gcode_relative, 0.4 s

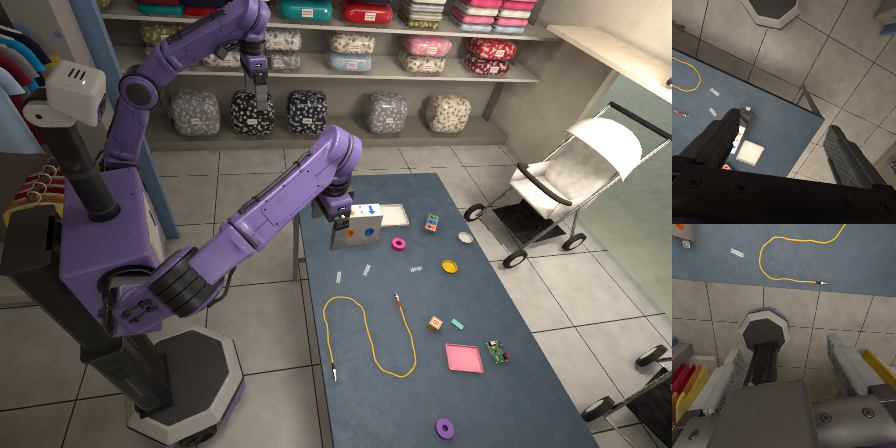R 506 -283 486, 0 0 -100, 0 -100 0, 94. L 486 180 573, 0 0 -100, 0 100 0, 94. Base. Camera 251 -730 1050, 36 58 -73, 90 -43 10

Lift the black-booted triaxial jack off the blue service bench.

T1 G91 G1 X-0.5 Y-0.4 Z0.5
T2 G91 G1 X0.3 Y-0.9 Z-0.1
M100 (base) 26.7 0.3 1.3
